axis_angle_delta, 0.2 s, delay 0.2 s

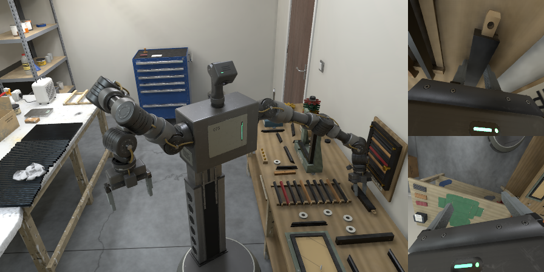R 378 -538 1357, 0 0 -100, 0 100 0, 110. L 404 719 799, 32 -12 -94, 46 89 4, 35. Base. Camera 1156 -702 2001, -76 43 -49, 51 86 -5

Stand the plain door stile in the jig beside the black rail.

right position: 0.0 0.0 0.0
left position: -0.1 0.0 3.7; rotation: 0.61 0.01 0.79 0.1; gripper: 0.0
